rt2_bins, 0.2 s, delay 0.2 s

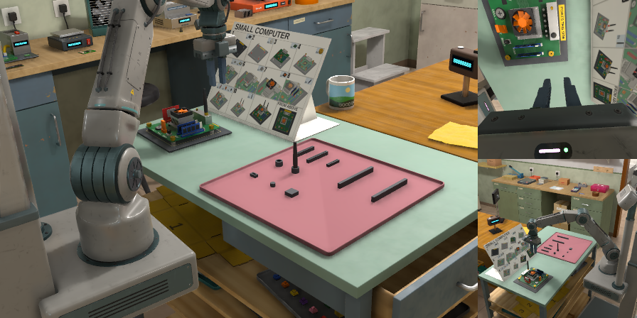R 531 348 171, 0 0 -100, 100 2 0, 22. Base. Camera -265 -983 626, 49 77 -41, 83 -56 -6

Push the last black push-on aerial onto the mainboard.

0 129 86 123 128 128 128 204 128 128 128
